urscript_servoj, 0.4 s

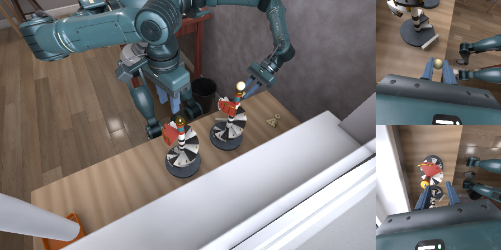R joints 113 30 -92 72 -74 105 122, 529 -178 304, 1 0 -100, -98 -21 -1, 37. L joints 86 57 -98 92 -49 60 -74, 480 182 97, -3 -71 -71, -100 4 0, 22. Torso joints 303. Base. Camera 833 -307 677, -49 29 -82, 53 85 -1
servoj([1.9792, 0.5187, -1.6093, 1.2563, -1.2887, 1.8261, 2.1308]) # right
rq_move(170) # right
servoj([1.5015, 1.0015, -1.7035, 1.6012, -0.8532, 1.0423, -1.2931]) # left
rq_move(205) # left
set_torso([0.303])
set_base([0.000, 0.000, 0.0000])

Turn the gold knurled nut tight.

servoj([2.0577, 0.7696, -1.5940, 1.7161, -1.1753, 1.8237, 2.3571]) # right
servoj([1.6826, 0.8895, -1.7191, 1.6757, -0.8644, 0.9883, -1.0019]) # left
rq_move(255) # left
set_base([0.000, 0.000, -0.0001])
